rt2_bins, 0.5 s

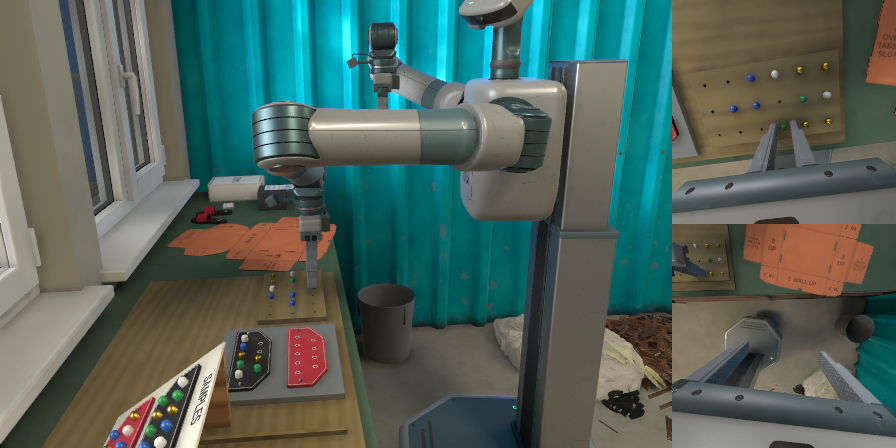R 324 -262 336, 0 0 -100, 0 -100 0, 128. L 485 94 43, 0 1 -100, 17 -98 -1, 24. Base. Camera 300 1240 537, 10 -95 -29, -99 -10 -3

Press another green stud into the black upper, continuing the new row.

0 128 128 128 128 128 128 0 128 128 126 128 128 128 207 128 128 128
